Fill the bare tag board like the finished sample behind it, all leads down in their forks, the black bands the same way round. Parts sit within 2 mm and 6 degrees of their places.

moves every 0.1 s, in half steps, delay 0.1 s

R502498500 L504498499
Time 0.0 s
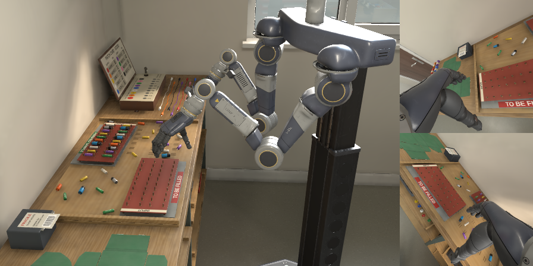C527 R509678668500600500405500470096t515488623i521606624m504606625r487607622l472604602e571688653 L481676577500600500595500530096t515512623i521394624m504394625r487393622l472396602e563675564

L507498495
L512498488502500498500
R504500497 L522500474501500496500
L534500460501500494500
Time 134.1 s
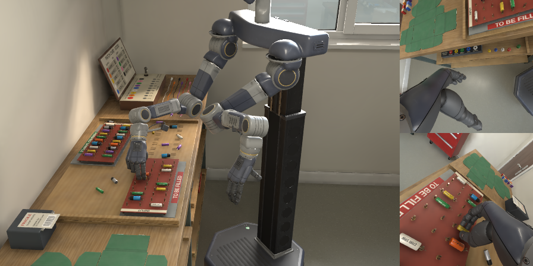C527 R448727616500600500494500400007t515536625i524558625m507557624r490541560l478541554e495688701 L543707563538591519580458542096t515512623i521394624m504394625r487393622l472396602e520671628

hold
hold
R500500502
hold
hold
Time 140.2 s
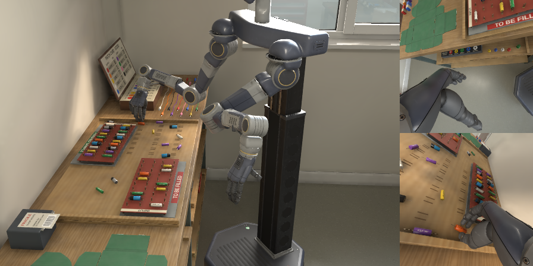C527 R432729758500600500463500407016t515532625i524562625m507563626r490541566l479539559e501692745 L543707563538591519580458542096t515512623i521394624m504394625r487393622l472396602e520671628

R501520496
R504518499
R502512500
R502506500
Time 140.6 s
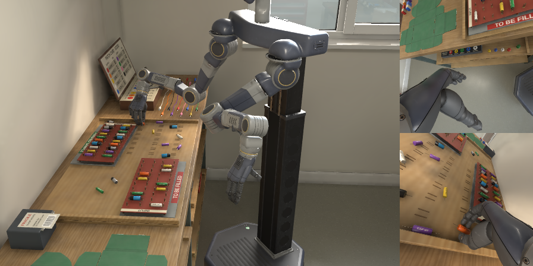C527 R432733757500600500467500406019t515530625i524564625m507563625r490541566l479539559e501692745 L543707563538591519580458542096t515512623i521394624m504394625r487393622l472396602e520671628

Rm499501500
Rm499502500
Rt500499500
hold
Rt500505500i500496500m500497501
Ri500495500
Rt500506500i500495500m501496500
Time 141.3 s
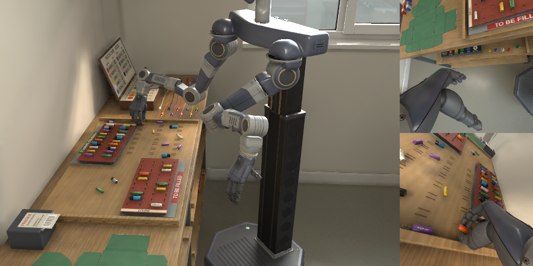C527 R432734757500600500467500406019t515530625i524564625m506563625r490541566l479539559e501692745 L543707563538591519580458542096t515512623i521394624m504394625r487393622l472396602e520671628

R502502498500498500500t500507499i500495500m501494499
Rt500508499i500495500m500494500
Rt500504499i500498500m500499500
Rt500509498i499498499m499499499r500500499
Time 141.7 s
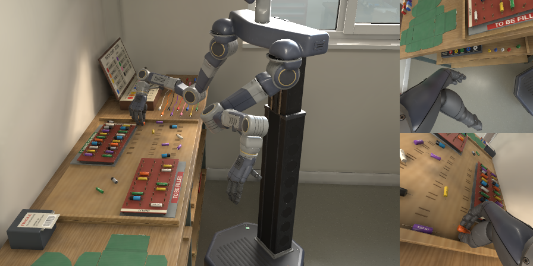C527 R432734757500600500467500405012t515531626i524558626m507558626r490541566l479539559e500692745 L543707563538591519580458542096t515512623i521394624m504394625r487393622l472396602e520671628

Rt500510497r500500497l501501498
Rt500512497i499497499m500497498
R502498498r500500497l501500497
R502490498i499496499m500496499r500500497l500500498
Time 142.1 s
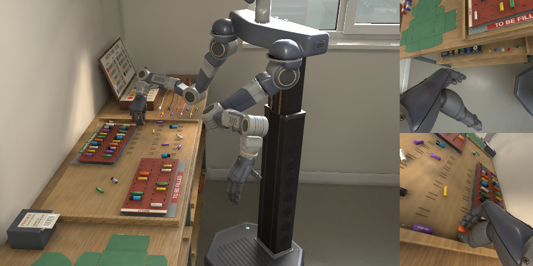C527 R432734757500600500467500405011t515532625i524558626m506559626r490541564l479539558e500692745 L543707563538591519580458542096t515512623i521394624m504394625r487393622l472396602e520671628

R502478498t501509498l500500498
R504468497
R505460491i499494498m500495498r499501498l500501498
R507454481
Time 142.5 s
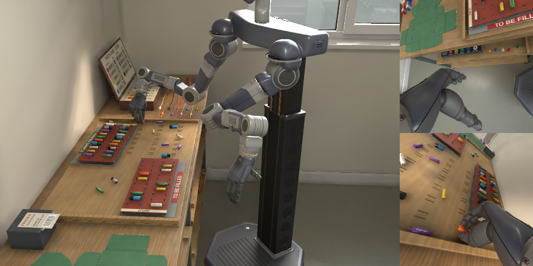C527 R431730756500600500468500405011t515533625i524559626m506559626r491540561l479540555e500692745 L543707563538591519580458542096t515512623i521394624m504394625r487393622l472396602e520671628

R512452462500498500500
R517452441500496500500
R524458419500496500500
R528466405500496500500
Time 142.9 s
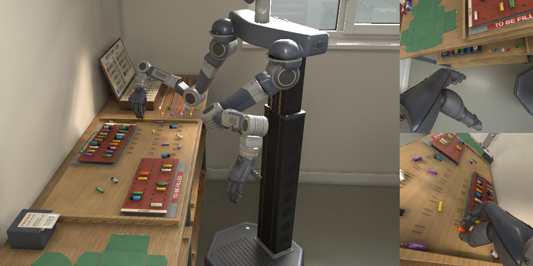C527 R433720748500600500469500405010t515533625i524558626m507559626r490541559l479540554e501693742 L543707563538591519580458542096t515512623i521394624m504394625r487393622l472396602e520671628

R529476398498494500500
R530484396498494500500
R531494398
R529498398500496500500
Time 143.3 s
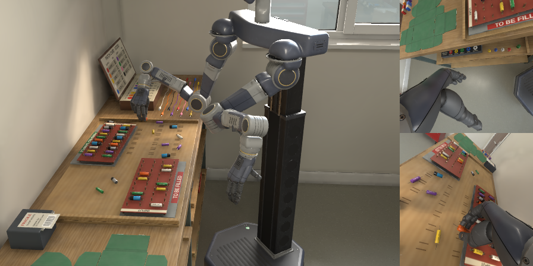C527 R439715727500600500473500404010t515533625i524558626m507559626r490541559l479540554e507698734 L543707563538591519580458542096t515512623i521394624m504394625r487393622l472396602e520671628

R527498399498494500500
R527500399498494500500
R529500398
R529500398500496500500
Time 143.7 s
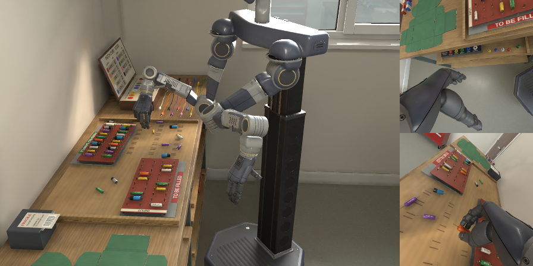C527 R444714707500600500476499403010t515533625i524558626m507559626r490541559l479540554e514700728 L543707563538591519580458542096t515512623i521394624m504394625r487393622l472396602e520671628

R529498398498494500500
R529498398498494500500
R529500400
R529500400498496500500
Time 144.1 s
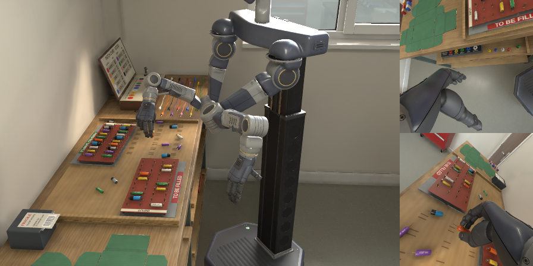C527 R451714681500600499480499402010t515533625i524558626m507559626r490541559l479540554e517701725 L543707563538591519580458542096t515512623i521394624m504394625r487393622l472396602e520671628

R529498398498496500500
R527498399500496500500
R527498401498494500500
R527500401498494502500i500496499m499495498
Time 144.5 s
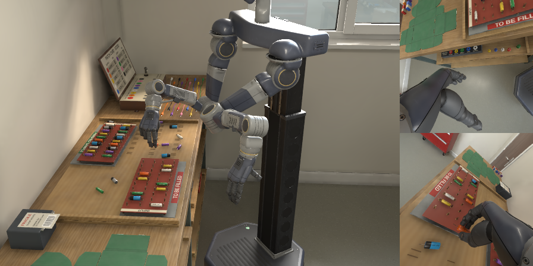C527 R457714659500600499483500402010t515533625i524558626m507559626r490541559l479540554e514700722 L543707563538591519580458542096t515512623i521394624m504394625r487393622l472396602e520671628

R529500398498496502500
R529498398498496500500
R529502400498496500500
R525508403498496500500
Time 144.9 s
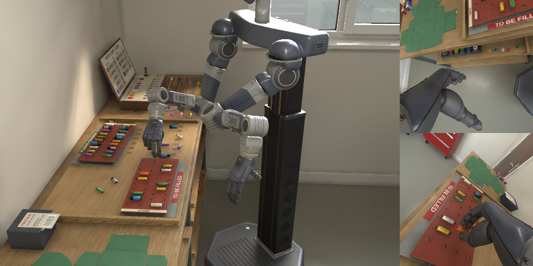C527 R463715636500600499487499401010t515533625i524558626m506559626r490541559l479540554e508698715 L543707563538591519580458542096t515512623i521394624m504394625r487393622l472396602e520671628

R524516417498496500500
R518522434498496500500
R512526458
R508524476
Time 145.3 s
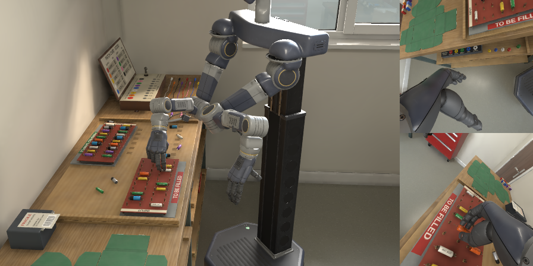C527 R468718617500600499490499401010t515533625i524558626m506559626r490541559l479540554e503694707 L543707563538591519580458542096t515512623i521394624m504394625r487393622l472396602e520671628

R505518491
R502510500500498502500
hold
R500500502498500500500
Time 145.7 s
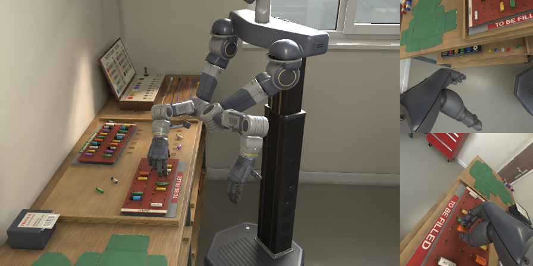C527 R469722614500600499491499400010t515533625i524558626m506559626r490541559l479540554e504694706 L543707563538591519580458542096t515512623i521394624m504394625r487393622l472396602e520671628

hold
hold
hold
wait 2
R501498506
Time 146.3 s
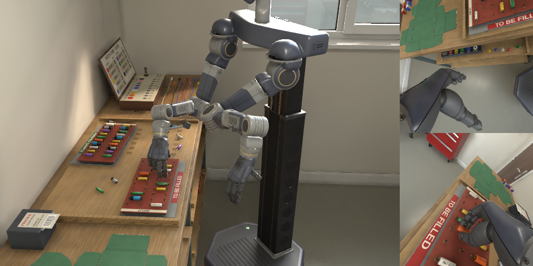C527 R469723614500600498491498400010t515533625i524558626m506559626r490541559l479540554e504694706 L543707563538591519580458542096t515512623i521394624m504394625r487393622l472396602e520671628

hold
R501500504
hold
Ri499495498m500495497
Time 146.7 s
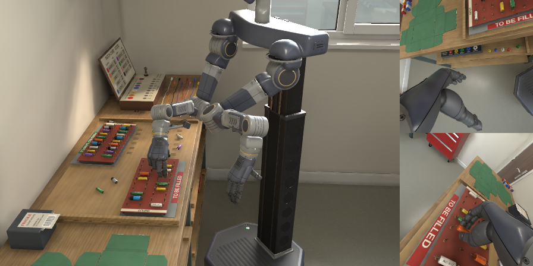C527 R469723614500600498491498400010t515533625i524558626m506559626r490541559l479540554e504694706 L543707563538591519580458542096t515512623i521394624m504394625r487393622l472396602e520671628

hold
R502504500
R504510497
R504514499
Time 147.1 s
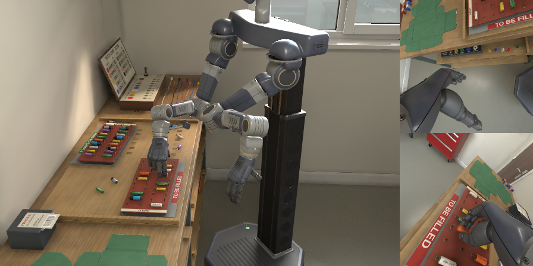C527 R469723614500600498491498400010t515533625i524558625m506558625r490541559l479540554e504694706 L543707563538591519580458542096t515512623i521394624m504394625r487393622l472396602e520671628

R502516502
R500516502
R500512502
R502506502
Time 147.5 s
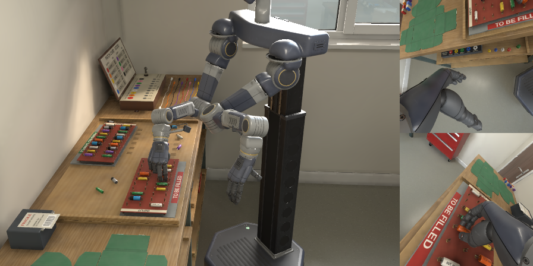C527 R469727614500600498491498400010t515533625i524558625m506558625r490541559l479540554e505695707 L543707563538591519580458542096t515512623i521394624m504394625r487393622l472396602e520671628

R502502502
hold
hold
Rt501505499i499498499m500498499
Rt501500500i500499500m500499500
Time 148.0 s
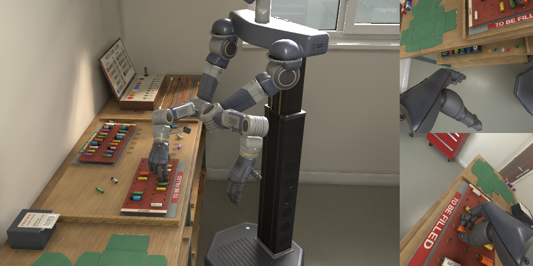C527 R469728614500600498491498400010t515533625i524558625m506558625r490541559l479540554e505695707 L543707563538591519580458542096t515512623i521394624m504394625r487393622l472396602e520671628

Rt500498500i500502500m500502500
Rt500497500i500503500m500503500
Rt500496500i500504500m500504500
Rt500496499i500505500m500505500r500500502l500500501
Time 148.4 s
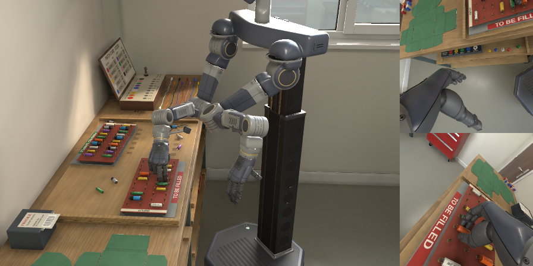C527 R469728614500600498491498400014t515531626i524560626m506560625r490541559l479540554e505695707 L543707563538591519580458542096t515512623i521394624m504394625r487393622l472396602e520671628

Rt500498499i500503500m500503500l500499503
Rt500500499l500499504
Rt500502500r500500502l501499504
Rr500500502
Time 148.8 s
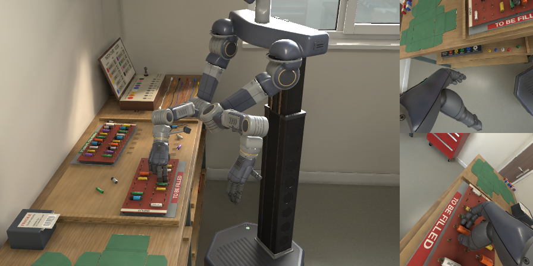C527 R469728614500600498491498400021t515528625i524564625m506564625r490541562l478540557e505695707 L543707563538591519580458542096t515512623i521394624m504394625r487393622l472396602e520671628

Rr500500502
R501496504r500500502l500500501
R501492506r500500502
R501488506e490496502
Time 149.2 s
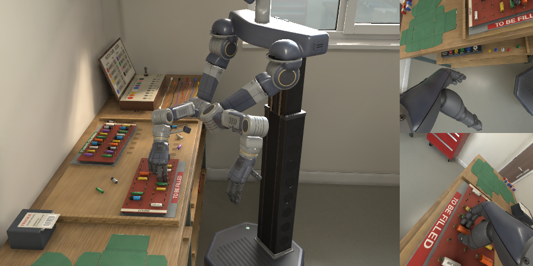C527 R469727614500600498491498400020t515529625i524564625m506564625r490541564l479539559e505695707 L543707563538591519580458542096t515512623i521394624m504394625r487393622l472396602e520671628

R502480502r500499501
R502468502r500499501
R501460506
R500456514
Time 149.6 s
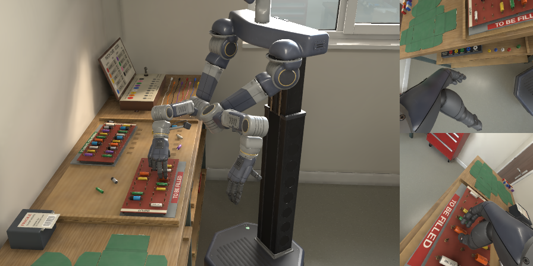C527 R469722615500600498491498400020t515529625i524564625m507564625r490540566l478539559e504694707 L543707563538591519580458542096t515512623i521394624m504394625r487393622l472396602e520671628

R500464528502498500500
R499476547
R498488567500496500500
R497494587500496500500
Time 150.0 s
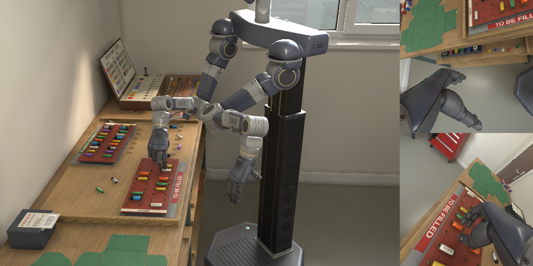C527 R469716622500600498492498400020t515529625i524564625m507564625r490540566l478539559e504695709 L543707563538591519580458542096t515512623i521394624m504394625r487393622l472396602e520671628

R497498596502496500500
R497500598502496500500
R497504598502496498500
R497508598502496498500
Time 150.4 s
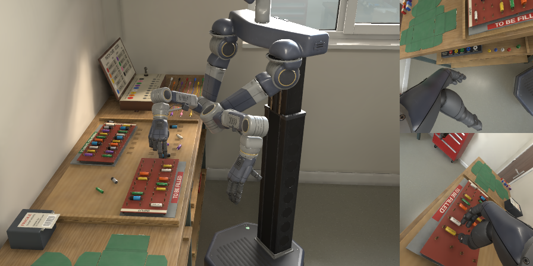C527 R468715643499600499495499400020t515529625i524564625m507564625r490540566l478539559e512699718 L543707563538591519580458542096t515512623i521394624m504394625r487393622l472396602e520671628

R495518598502496500500
R497532598502496500500
R498540589502496500500
R498540575502496500500
